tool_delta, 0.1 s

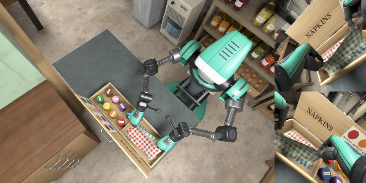R 52 1125 221, 4 99 -16, -59 -10 -80, 0, tips 15 43 125, 16 57 125, 7 45 62, -10 43 56, -22 42 51. L 189 1129 103, -8 100 -5, 80 9 59, 0, tips 12 -36 124, 18 -48 125, 6 -45 63, -10 -43 56, -22 -42 51. Base. Camera 1264, 4 93 37, 100 -5 0

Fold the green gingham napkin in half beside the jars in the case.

R503483496500500499501t501510496i501492497m500500500r500500500l500500500 L501513499500500501500t504489497i501511495m500500501r500500500l500500500 B500500500
